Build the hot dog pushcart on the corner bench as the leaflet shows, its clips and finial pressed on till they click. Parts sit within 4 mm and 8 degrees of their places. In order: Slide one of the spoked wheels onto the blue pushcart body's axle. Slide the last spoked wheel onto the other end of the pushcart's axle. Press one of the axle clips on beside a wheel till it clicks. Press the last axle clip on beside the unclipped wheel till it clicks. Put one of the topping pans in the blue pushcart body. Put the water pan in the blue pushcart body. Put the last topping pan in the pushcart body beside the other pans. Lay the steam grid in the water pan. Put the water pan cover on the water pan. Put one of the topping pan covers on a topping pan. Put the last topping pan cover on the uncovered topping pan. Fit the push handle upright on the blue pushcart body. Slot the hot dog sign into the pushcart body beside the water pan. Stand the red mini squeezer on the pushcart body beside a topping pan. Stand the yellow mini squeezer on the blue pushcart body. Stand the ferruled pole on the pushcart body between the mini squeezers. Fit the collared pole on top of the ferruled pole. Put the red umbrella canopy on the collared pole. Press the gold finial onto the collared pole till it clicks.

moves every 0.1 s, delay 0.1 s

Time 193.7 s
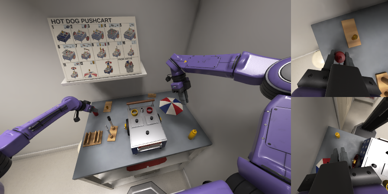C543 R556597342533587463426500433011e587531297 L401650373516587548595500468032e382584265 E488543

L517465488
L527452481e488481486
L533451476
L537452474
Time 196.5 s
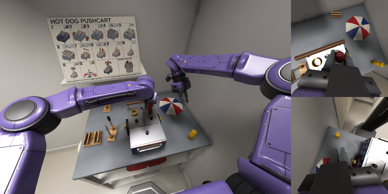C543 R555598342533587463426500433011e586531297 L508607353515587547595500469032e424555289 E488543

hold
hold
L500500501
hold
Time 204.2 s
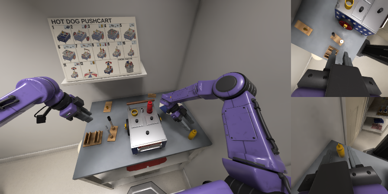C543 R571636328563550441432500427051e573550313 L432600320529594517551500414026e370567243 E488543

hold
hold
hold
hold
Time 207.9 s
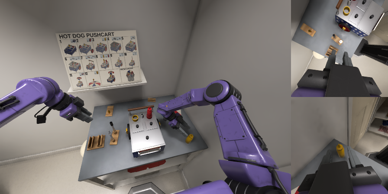C543 R570651327572550453445499416051e571560316 L432600320529594517551500414026e370568243 E488543

R510522493
R514528491
R513527491
R511523493
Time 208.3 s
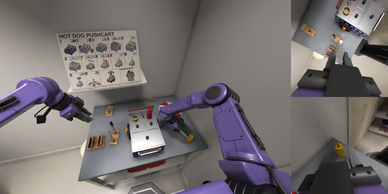C543 R574658325572550452445499417051e572564317 L432601320529594517551500414026e370568243 E488543

R509519494
R507515495
R506511496
R504507498
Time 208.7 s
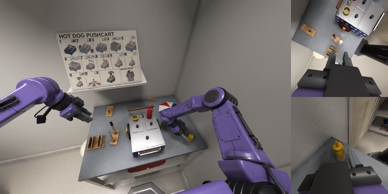C543 R577665323572550452445499417051e574569317 L432601320529594517551500414026e370568243 E488543

R502503499
hold
hold
R499500500500500500460
R500500500500500500460
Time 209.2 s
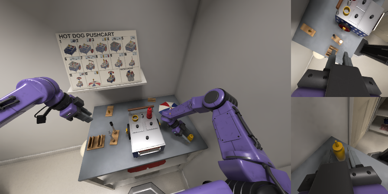C543 R578666322572550452445499417051e575570317 L432601320529594517551500414026e370568243 E488543

R500500500500500500460
R500500500500500500490
R500500500500500500490
R500500500500500500490
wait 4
R496479501500496500500
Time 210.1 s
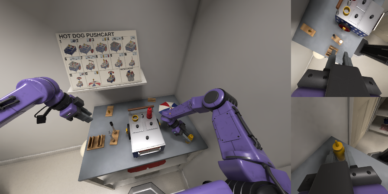C543 R577666322572550452445499417032e574570317 L432600320529594517551500414026e370568243 E488543

R492458503500491500500
R486442505501486500500
R483437505500484499500
R481436506500483499500
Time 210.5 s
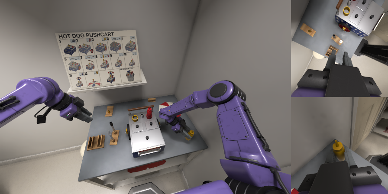C543 R574652324577551461455500411032e574560316 L432601320529594517551500414026e370568243 E488543

R480436507499482499500
R480437508500482499500
R480437508500482499500
R480437507500482499500
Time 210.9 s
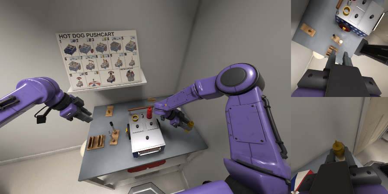C543 R567629326584551480476500403032e570541309 L432601320529594517551500414026e370568243 E488543

R480437507500482499500
R479437507500482499500
R478438508500482499500
R475440508500481499500
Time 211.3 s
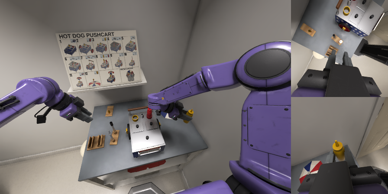C543 R560607329586551500499500400032e566525297 L432601320529594517551500414026e370568243 E488543

R469443509500480499500
R460452512500475499500
R450463514500471499500
R441477516500467500500
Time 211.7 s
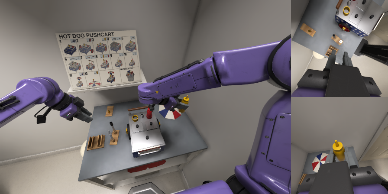C543 R548587333583550523527500404032e561514284 L432600320529594517551500414026e370568243 E488543

R436489517500466500500
R433502518500465500500
R433513517500465500500
R436525515500466501500
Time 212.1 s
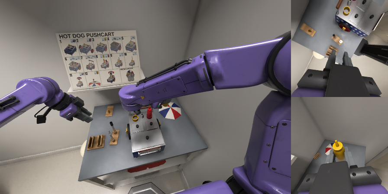C543 R525584339567550555564500423032e555512281 L432600320529594517551500414026e370568243 E488543

R441535513500468501500
R447544511500471501500
R453551510500472501500
R456555509499473501500
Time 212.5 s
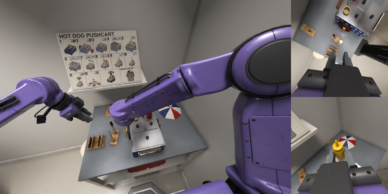C543 R504596344542549576588499452032e548518288 L432600320529594517551500414026e370568243 E488543

R458556508499474501500
R458556507499474501500
R461553505500475501500
R473538503500482501500e489524515
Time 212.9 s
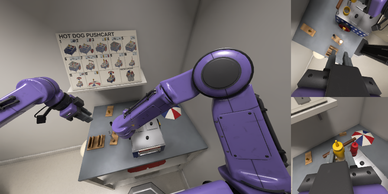C543 R488616347515550585598499483032e540527296 L432600320529594517551500414026e370568243 E488543

hold
R497506500
hold
hold
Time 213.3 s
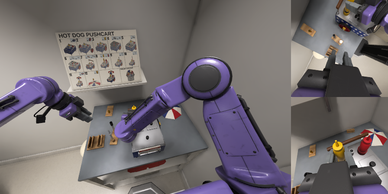C543 R483622347505550587600500495032e537532300 L432600320529594517551500414026e370568243 E488543

L500500500
R500502499
R501505498
R501506498
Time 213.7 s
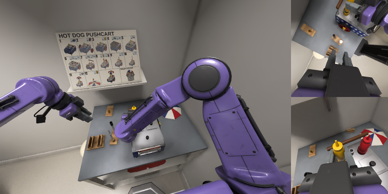C543 R483623347505550587600500494032e537533300 L432600320529594517551500414026e370568243 E488543

R501507499
R500506500
R500507500
R500507500
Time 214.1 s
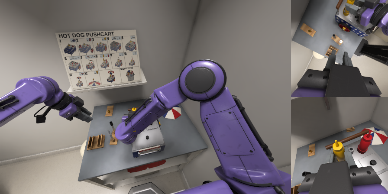C543 R483625347505550587600500494032e535534300 L432600320529594517551500414026e370568243 E488543

R500507499
R500500500500500500500
hold
hold
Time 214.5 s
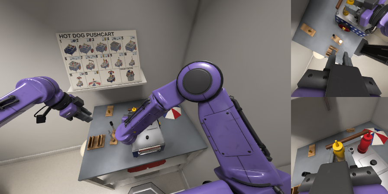C543 R483625347505549587600500494032e534534301 L432600320529594517551500414026e370568244 E488543

hold
hold
R501502500
R501503500499500500500
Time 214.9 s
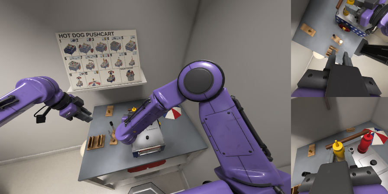C543 R483625347505549587600500494032e535534300 L432600320529594517551500414026e370568243 E488543

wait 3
R501500500
R501498500
R500498500
R499499501
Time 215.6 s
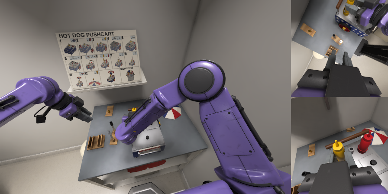C543 R484625347505550587600500494032e535534300 L432600320529594517551500414026e370568243 E488543

R499502500
R499504500
hold
R500503500
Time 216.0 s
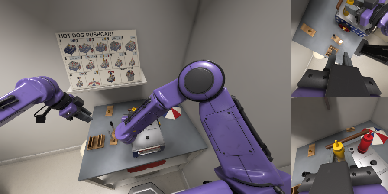C543 R483625347505550587600500494032e535534300 L432600320529594517551500414026e370568243 E488543

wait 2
R500500500
R500498500
R500498501
R500499501
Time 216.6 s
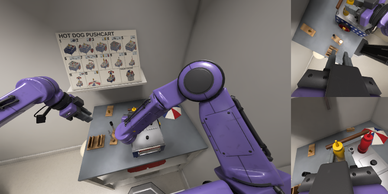C543 R483625347505550587600500494032e535534300 L432600320529594517551500414026e370568243 E488543

R500502501
R500504500
hold
hold
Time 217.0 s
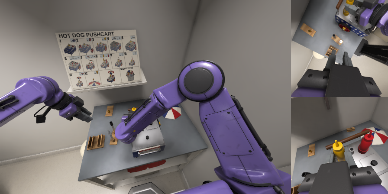C543 R483626347505550587600500494032e535535301 L432600320529594517551500414026e370568243 E488543

hold
hold
hold
R500501499
R500504499
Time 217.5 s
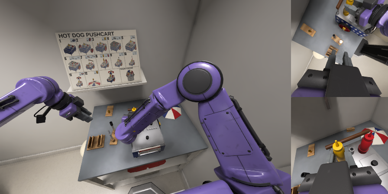C543 R483626347505550587600500494032e534535300 L432600320529594517551500414026e370568243 E488543

R499506498
R499507498
R499506498
R499506498499499501500
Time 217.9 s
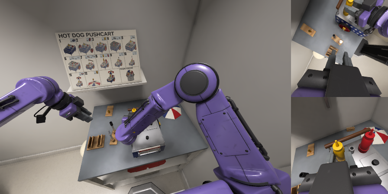C543 R483628347505549587600500494032e533536301 L432600320529594517551500414026e370568243 E488543

R499507498
R499507498
R499505498
hold
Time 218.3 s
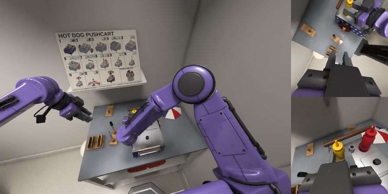C543 R483631347505550587600500495032e532537301 L432600320529594517551500414026e370568243 E488543

hold
R500499499500500500500
hold
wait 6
R500500499500500500510 L487502497498500504500
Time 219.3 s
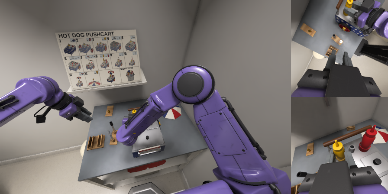C543 R483631347505549587600500495032e532538301 L432600320529594517551500414026e370568243 E488543

R500498498500500500507 L474504495495500508500
R499487491499500501500 L464505493494500511500
R497475484499499500500 L465505493494500511500
R491468481496495499500 L476503495496500508500
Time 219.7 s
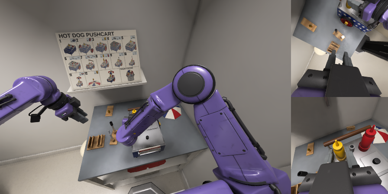C543 R483629346505550587600500495039e533537301 L425601319522597513551500414026e370567242 E488543

R482468483493489497500
R470473488489482496500
R461480493485476494500
R454490495483472494500 L500501501
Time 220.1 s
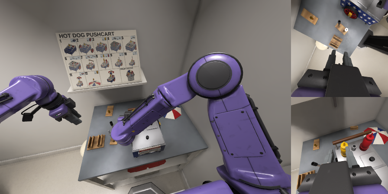C543 R477618340496556583600497506039e540529299 L419602318515598509551500414026e370566242 E488543

R451499495482470493496
R452511493481470493500
R454521492481470493500
R457531492481470494500
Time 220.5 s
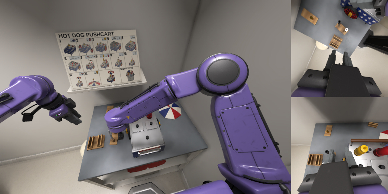C543 R460617338476574563591494541035e545533303 L419602318515598509551500414026e370566241 E488543

R463535493483471495500
R475526495488480497500
R488514498494490499500
hold
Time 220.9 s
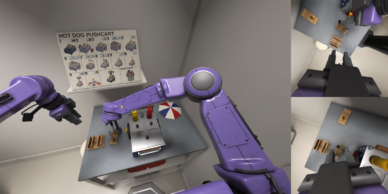C543 R447628335465586537572499569035e543545310 L419602317515598509551500414026e370566241 E488543

hold
hold
hold
hold
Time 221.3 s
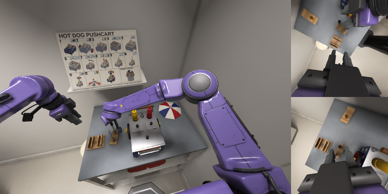C543 R446629335464587534570501571035e542547311 L419602318515598509551500414026e370566242 E488543

R498513504
R496524506
R495531507
R495530507501500500500
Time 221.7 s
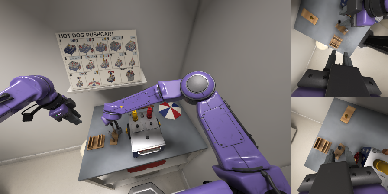C543 R445632337464587534570501571035e541549311 L419602318515598509551500414026e370566241 E488543

R496526506
R497522504
R497516503
R498513501
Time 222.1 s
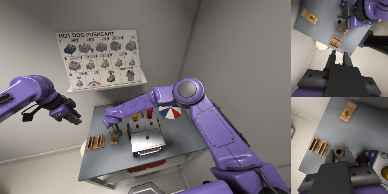C543 R444642339464587535570500571035e537555312 L419602318515598509551500414026e370566241 E488543

R499507502
R500503501
hold
hold
